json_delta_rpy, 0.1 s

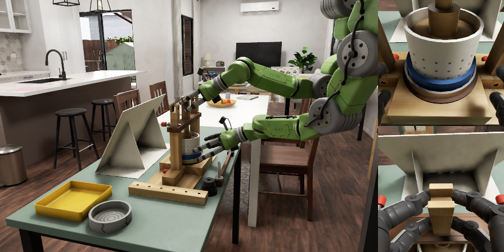R 612 -78 267, 84 -3 -54, -3 -100 2, 17, tips 18 -16 146, 18 17 146, -18 17 146, -18 -16 146. L 541 -77 94, 90 -3 -44, -4 -100 0, 126, tips 19 71 146, 18 -71 147, -18 -71 147, -18 71 146. Base. Camera 259 948 479, 31 -91 -26, -95 -31 -2

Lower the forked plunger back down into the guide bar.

{"right": {"position": {"x": 0.0, "y": -0.2, "z": -6.3}, "grip": 0.02}, "left": {"position": {"x": -8.3, "y": 0.2, "z": -0.1}}}
